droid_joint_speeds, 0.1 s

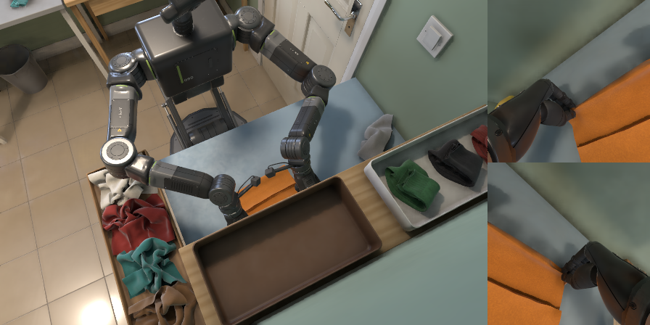R joints 103 23 -101 75 -116 58 -122, 675 -91 31, 2 0 -100, 100 8 2, 0, tips 15 37 125, 21 50 126, 3 51 127, -12 47 121, -28 49 109. L joints 83 27 -69 82 42 -79 55, 659 129 32, 3 0 -100, -100 -7 -3, 0, tips 14 -39 125, 21 -54 127, 4 -52 126, -13 -47 122, -28 -49 109. Torso joints 193. Base. Camera 846 -160 1043, -37 15 -92, 45 89 -3

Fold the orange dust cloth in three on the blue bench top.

[0.01, 0.01, 0.01, 0.00, 0.02, 0.01, -0.02, 1.00, 0.000, 0.000, 0.000, 0.000, 0.000, 0.000, 0.000, 0.000, 0.000, 0.000, 0.000, 0.000, 0.000, 0.000, 0.000, 0.00, 0.02, 0.01, 0.04, 0.00, -0.03, 0.01, 1.00, 0.000, 0.000, 0.000, 0.000, 0.000, 0.000, 0.000, 0.000, 0.000, 0.000, 0.000, 0.000, 0.000, 0.000, 0.000, 0.000, 0.000, 0.000, 0.00]
